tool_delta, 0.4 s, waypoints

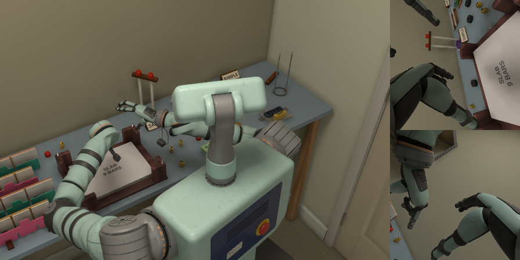R -224 961 1157, -70 62 35, -59 -78 19, 81, tips 13 -10 103, 18 89 104, 3 90 105. L -323 1035 1106, -54 82 19, -34 0 -94, 60, tips 13 11 103, 13 -89 104, 5 -36 62. Base. Camera 1221, 0 66 75, 100 0 0

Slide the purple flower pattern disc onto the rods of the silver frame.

R498499501500500500500 L500497501500500500501t500500500i501500500m500500500 B514464420
